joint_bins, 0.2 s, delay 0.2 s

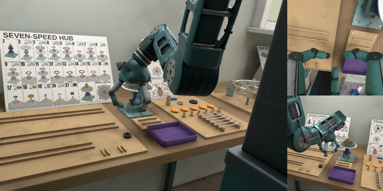R joints 22 6 101 41 -102 102, 418 -59 78, 0 0 -100, -40 -92 0, 49, tips 0 -33 138, 28 16 138, -28 16 138. Torso joints 776. Base. Camera -198 317 367, 79 -53 -32, -52 -84 11

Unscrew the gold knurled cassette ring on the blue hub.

129 137 131 122 134 155 85 128 128 128 128 128 128 128 128 128 128 128 128 128
